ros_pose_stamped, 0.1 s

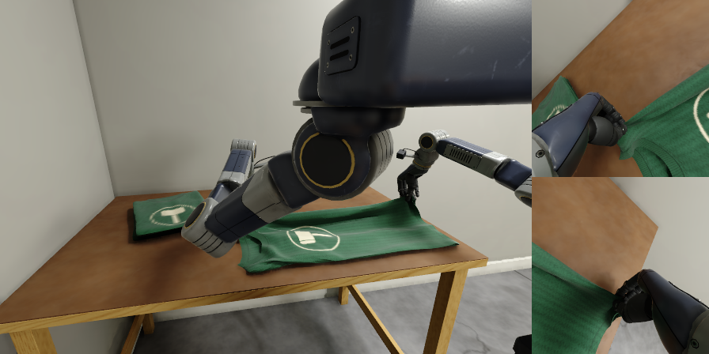R 578 -309 900, -26 0 -97, 97 0 -26, 0, tips 19 46 122, 22 59 127, 4 50 124, -13 47 122, -27 49 109. L 574 291 900, -25 0 -97, -97 0 25, 0, tips 16 -45 123, 16 -58 126, 3 -52 125, -13 -47 121, -28 -50 109. Base. Camera -214 356 1275, 94 -15 -30, -16 -99 -2
right_pose: {position: {x: 0.5777, y: -0.3089, z: 0.8995}, orientation: {x: -0.700, y: -0.702, z: 0.093, w: 0.092}}
right_gripper: {position: 0.0000}
right_thumb: {thumb_x: 0.0192, thumb_y: 0.0459, thumb_z: 0.1220}
right_index: {index_x: 0.0216, index_y: 0.0587, index_z: 0.1269}
right_middle: {middle_x: 0.0036, middle_y: 0.0497, middle_z: 0.1242}
right_ring: {ring_x: -0.0127, ring_y: 0.0474, ring_z: 0.1220}
right_little: {little_x: -0.0274, little_y: 0.0493, little_z: 0.1094}
left_pose: {position: {x: 0.5740, y: 0.2912, z: 0.8995}, orientation: {x: 0.703, y: -0.700, z: -0.090, w: 0.091}}
left_gripper: {position: 0.0000}
left_thumb: {thumb_x: 0.0157, thumb_y: -0.0448, thumb_z: 0.1225}
left_index: {index_x: 0.0157, index_y: -0.0578, index_z: 0.1262}
left_middle: {middle_x: 0.0026, middle_y: -0.0519, middle_z: 0.1253}
left_ring: {ring_x: -0.0126, ring_y: -0.0473, ring_z: 0.1212}
left_little: {little_x: -0.0277, little_y: -0.0495, little_z: 0.1093}
base: {forward: 0.0000, left: 0.0000, turn_left: 0.000}

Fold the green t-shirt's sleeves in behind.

right_pose: {position: {x: 0.5913, y: -0.3087, z: 0.8848}, orientation: {x: -0.701, y: -0.700, z: 0.100, w: 0.097}}
right_thumb: {thumb_x: 0.0187, thumb_y: 0.0691, thumb_z: 0.1098}
right_index: {index_x: 0.0194, index_y: 0.0349, index_z: 0.1168}
right_middle: {middle_x: 0.0043, middle_y: 0.0444, middle_z: 0.1205}
right_little: {little_x: -0.0273, little_y: 0.0493, little_z: 0.1094}
left_pose: {position: {x: 0.5877, y: 0.2912, z: 0.8840}, orientation: {x: 0.701, y: -0.699, z: -0.098, w: 0.100}}
left_thumb: {thumb_x: 0.0191, thumb_y: -0.0703, thumb_z: 0.1092}
left_index: {index_x: 0.0197, index_y: -0.0362, index_z: 0.1172}
left_middle: {middle_x: 0.0043, middle_y: -0.0431, middle_z: 0.1205}
left_ring: {ring_x: -0.0126, ring_y: -0.0477, ring_z: 0.1212}
left_little: {little_x: -0.0277, little_y: -0.0485, little_z: 0.1093}
base: {forward: -0.0002, left: 0.0000, turn_left: 0.000}
